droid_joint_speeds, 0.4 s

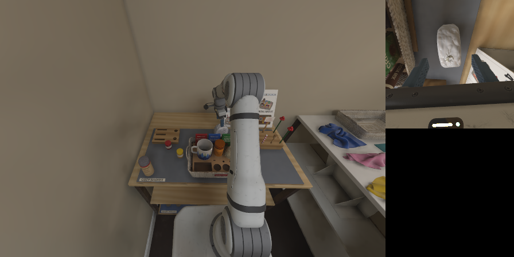R joints 3 41 85 -12 54 -93, 677 -66 155, 2 -17 -98, 99 14 -1, 76. Torso joints 553. Base. Camera 6 147 748, 71 -2 -70, -3 -100 0

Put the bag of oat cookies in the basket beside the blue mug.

[0.00, 0.07, 0.08, -0.03, -0.18, -0.02, 0.31, 0.000, 0.000, 0.000, 0.000]
